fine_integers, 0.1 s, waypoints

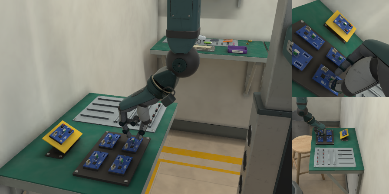R 44 -441 40, 1 -1 -100, -8 -100 1, 4, tips 15 33 124, 16 61 126, 7 43 74. Base. Camera 639 -259 427, -88 -22 -41, -24 97 0
4396,-44075,4011,31313,-1303,132,404,1505,3287,12431,1550,6071,12585,673,4313,7420,0,0,0

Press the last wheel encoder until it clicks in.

4539,-43010,4101,31288,-1335,166,394,1491,3236,12429,1487,6127,12579,671,4315,7434,14,0,4
